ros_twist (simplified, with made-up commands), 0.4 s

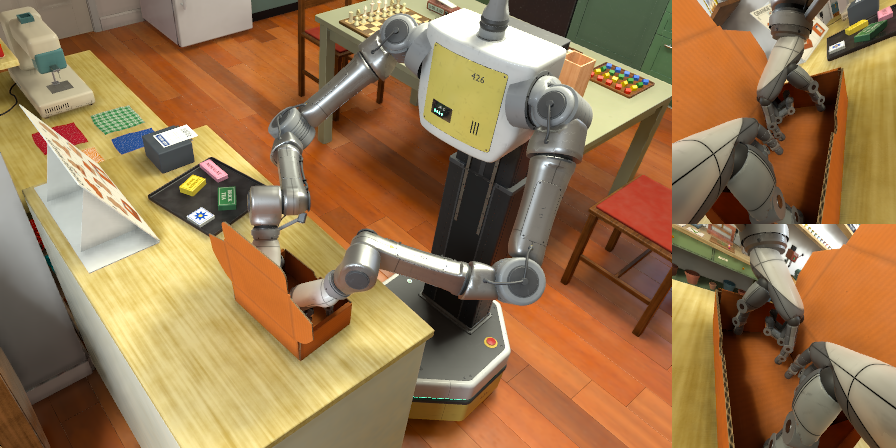R 675 -46 17, -5 5 -100, 69 72 1, 59, tips 10 -1 133, 16 101 136, 7 47 80, -11 43 72. L 662 56 20, -4 -4 -100, -72 70 0, 54, tips 11 -3 134, 16 -101 136, 7 -47 79, -11 -44 69. Camera 1231 710 1096, -52 -53 -67, -74 68 4

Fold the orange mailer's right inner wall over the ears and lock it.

right_twist: {linear: {x: 0.000, y: 0.000, z: -0.001}, angular: {x: 0.00, y: 0.00, z: 0.00}}
right_gripper: {position: 0.057}
right_thumb: {thumb_x: 0.001, thumb_y: 0.004, thumb_z: 0.000}
right_index: {index_x: 0.000, index_y: 0.000, index_z: 0.000}
right_middle: {middle_x: 0.000, middle_y: 0.000, middle_z: 0.000}
right_ring: {ring_x: 0.000, ring_y: 0.000, ring_z: 0.000}
left_twist: {linear: {x: 0.006, y: 0.020, z: 0.013}, angular: {x: 0.19, y: -0.09, z: 0.44}}
left_gripper: {position: 0.060}
left_thumb: {thumb_x: -0.002, thumb_y: 0.006, thumb_z: 0.001}
left_index: {index_x: 0.000, index_y: 0.000, index_z: 0.000}
left_middle: {middle_x: 0.000, middle_y: 0.000, middle_z: 0.007}
left_ring: {ring_x: 0.000, ring_y: 0.003, ring_z: 0.006}
